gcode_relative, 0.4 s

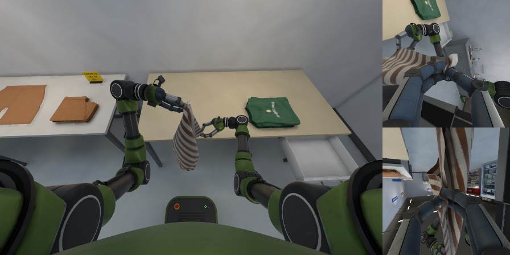R 505 -67 1009, -45 85 -29, -88 -48 -6, 0, tips 0 -10 144, 12 0 145, -12 3 146. L 457 31 1310, -7 -88 -47, -40 -41 82, 0, tips 0 5 142, 12 -7 145, -12 -5 143. Base. Head 0 57. Camera 104 0 1714, 54 0 -84, 0 -100 0

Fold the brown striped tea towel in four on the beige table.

T1 G91 G1 X-1.2 Y-4.4 Z7.1 A-2.5 B-3.7 C-1.5 S0.0
T2 G91 G1 X-0.8 Y18.5 Z-8.3 A0.0 B0.0 C3.7 S0.0
